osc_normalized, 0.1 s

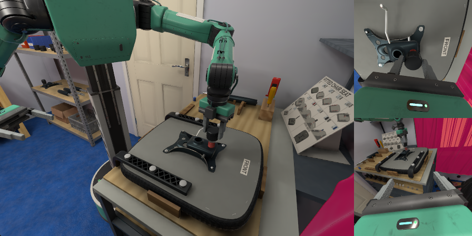R 292 -317 228, 63 73 -26, 76 -65 -1, 110. L 640 190 181, -1 0 -100, 98 18 -1, 52. Base. Camera 947 -195 523, -70 51 -51, 59 80 -1

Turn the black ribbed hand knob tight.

[0.000, 0.000, 0.000, 0.000, 0.000, 0.000, -1.00, 0.001, -0.001, 0.003, 0.000, 0.001, 0.012, 0.05, 0.000, 0.000, 0.000]
